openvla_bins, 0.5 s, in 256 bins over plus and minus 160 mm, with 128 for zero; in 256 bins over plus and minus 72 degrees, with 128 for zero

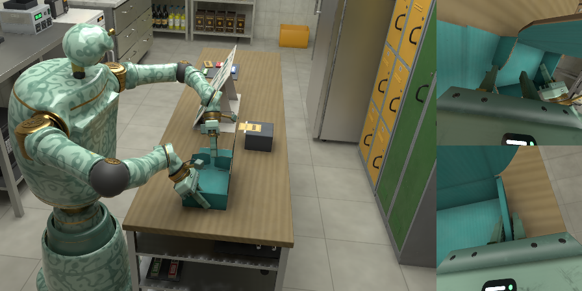R -38 187 1294, 62 73 30, -11 45 -89, 16. L -15 33 1462, 5 100 -6, -6 -6 -100, 47. Base. Camera 858, 4 -85 -52

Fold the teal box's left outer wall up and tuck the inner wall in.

128 128 128 128 128 128 36 130 154 136 167 137 93 102 128 128 128
